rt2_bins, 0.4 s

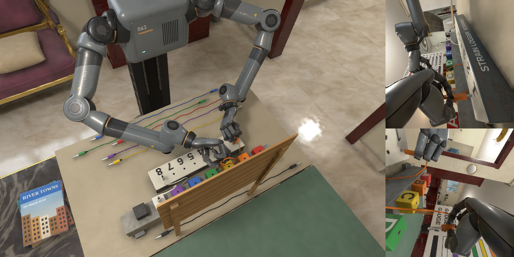R 684 -13 1063, 92 8 -37, 5 95 31, 0, tips 14 33 108, 25 55 109, 6 45 63, -14 43 57. L 573 142 943, 89 16 -42, -31 90 -30, 0, tips 17 -35 108, 25 -55 109, 6 -44 75, -13 -40 67. Base. Camera 931 -297 1896, -44 26 -86, 47 88 3

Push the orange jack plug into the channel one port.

0 128 128 128 128 128 128 255 128 128 128 128 128 128 128 128 128 128 128 128 128 128 122 128 128 128 255 129 127 127 129 130 127 128 128 128 128 128 128 128 128 128
